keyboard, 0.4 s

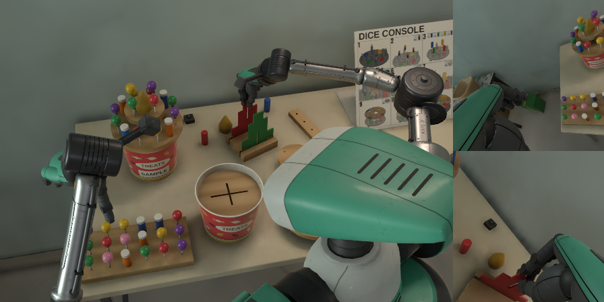R 55 978 1099, -2 100 2, -52 -2 85, 0, tips 15 38 125, 24 51 126, 7 53 124, -10 40 62, -21 40 56. L -232 691 543, 0 100 0, 66 0 -75, 96, tips 15 12 123, 21 -106 124, 4 -106 125, -13 -107 122, -28 -104 102. Base. Camera 1126, 0 73 68, 100 0 0

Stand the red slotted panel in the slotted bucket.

R> r70 index 0 1 -1 ring 0 1 -4 little 0 1 -3
